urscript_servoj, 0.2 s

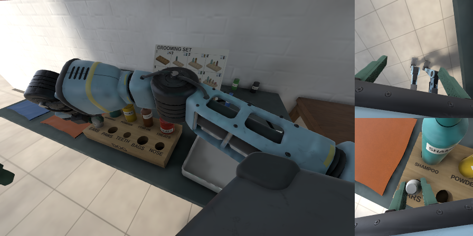R joints 131 -7 -98 47 -106 82 -101, 702 13 78, 43 -18 -88, -38 -92 0, 29. L joints 152 46 -97 109 -68 96 -117, 472 214 180, 0 0 -100, 0 -100 0, 110. Torso joints 295. Base. Head -35 41. Camera 217 -49 403, 61 -44 -66, -58 -81 0
servoj([2.2905, -0.1280, -1.7108, 0.8217, -1.8512, 1.4343, -1.7680]) # right
rq_move(188) # right
servoj([2.6477, 0.8059, -1.6898, 1.8962, -1.1830, 1.6829, -2.0489]) # left
rq_move(0) # left
set_torso([0.295])
set_base([0.000, 0.000, 0.0000])
set_head([-0.6191, 0.7214])

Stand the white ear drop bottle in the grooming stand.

servoj([2.2797, -0.1271, -1.7161, 0.8244, -1.8565, 1.4253, -1.7617]) # right
rq_move(196) # right
set_base([0.000, 0.000, -0.0001])
set_head([-0.6171, 0.7211])
